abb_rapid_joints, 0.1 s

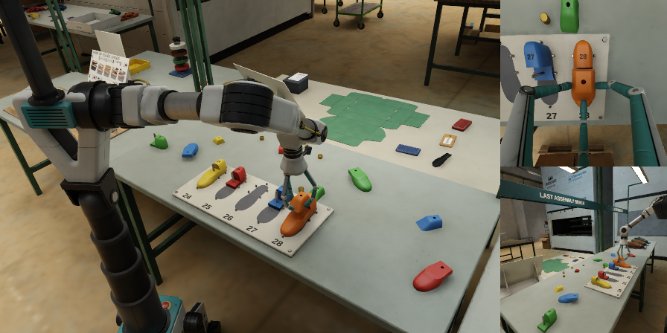R joints 63 121 -102 105 -86 52 -48, 150 -623 98, 2 -2 -100, -87 -49 -1, 44, tips 0 -31 199, 27 16 199, -19 11 198. Torso joints 492. Base. Camera -852 -715 954, 80 19 -57, 16 -98 -10
MoveAbsJ [63.4,121.3,-101.5,105.3,-85.7,51.8,-47.5], vmax, fine, tool0;
g_MoveTo 43.9;
Set_thumb [0.0,-31.4,198.9];
Set_index [26.8,16.1,199.0];
Set_middle [-19.4,11.1,197.8];
Set_torso [491.8];
Set_base [0.0,0.0,0.0];

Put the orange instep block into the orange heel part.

MoveAbsJ [63.4,120.6,-102.4,104.8,-86.0,50.8,-47.3], vmax, fine, tool0;
g_MoveTo 28.9;
Set_thumb [0.0,-24.9,197.8];
Set_index [19.7,7.5,196.6];
Set_middle [-19.0,11.0,197.7];
Set_base [0.1,-0.1,0.0];
